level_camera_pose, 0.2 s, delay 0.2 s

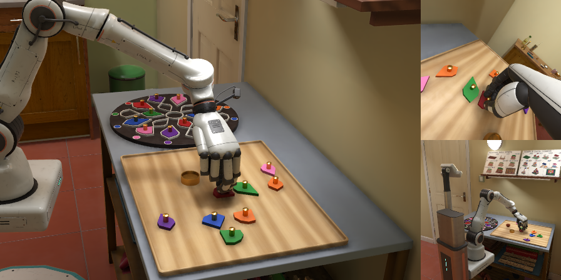R 52 752 1299, 0 100 0, 41 0 -91, 6, tips 21 50 176, 34 78 178, 9 78 178, -14 57 94, -30 55 84. Base. Camera 789, 1 43 90, 100 -2 0
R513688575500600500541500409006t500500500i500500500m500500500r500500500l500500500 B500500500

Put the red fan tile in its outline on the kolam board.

R513686575500600500541500409000t501509498i498498498m500496498r500500493l501502494
